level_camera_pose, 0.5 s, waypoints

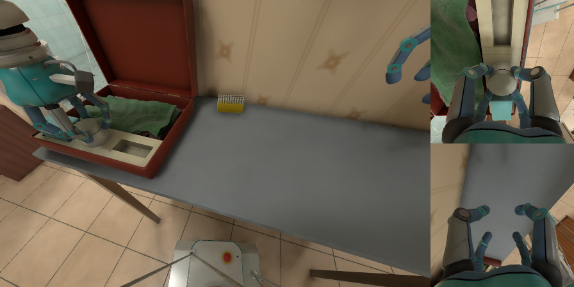R 304 100 195, -1 100 0, -58 -1 -81, 60, tips 0 -37 124, 36 0 123, 0 37 123, -37 0 123. L -255 201 206, 1 100 -2, 49 -2 -87, 39, tips 0 27 123, 28 0 123, 0 -26 123, -25 0 123. Base. Head 2 50. Camera 1070, 0 77 64, 100 0 0
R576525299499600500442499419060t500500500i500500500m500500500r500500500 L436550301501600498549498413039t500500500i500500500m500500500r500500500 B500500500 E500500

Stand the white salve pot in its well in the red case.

L436553301501600498549498413025t500488495i481500493m498518493r515500495 B499500500
